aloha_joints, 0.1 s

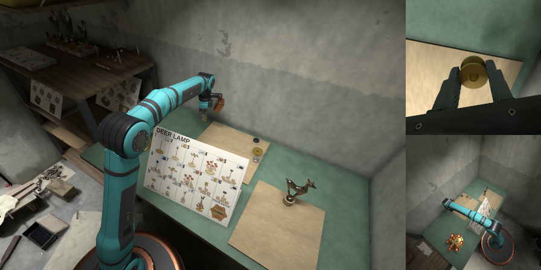R joints 13 18 84 0 78 70, 821 -177 113, 0 0 -100, 99 11 0, 35. Camera -76 -372 805, 72 16 -67, 24 -97 2
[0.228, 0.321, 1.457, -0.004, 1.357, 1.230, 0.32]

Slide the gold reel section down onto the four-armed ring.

[0.175, 0.249, 1.495, 0.005, 1.395, 1.224, 0.22]
